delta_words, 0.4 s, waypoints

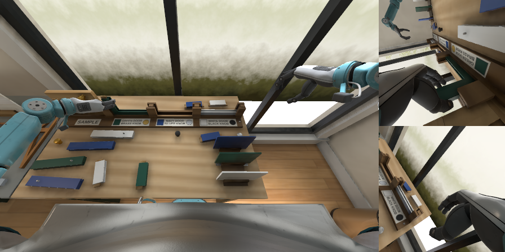R 344 310 351, -7 98 19, -37 -21 91, 48, tips 15 15 124, 23 78 125, 6 79 126. L -404 446 438, 0 54 84, -100 2 -1, 41, tips 15 -19 125, 24 -76 126, 6 -74 125. Base. Head 0 56. Camera 571, 0 83 56, 100 0 0

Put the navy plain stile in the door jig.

R right 0 close 1t500499500i500500500m500500500 L up 23 near 36 tipnear 4 ccw 5 tipright 4 open 7t500503500i500497500m500498500 B500500500
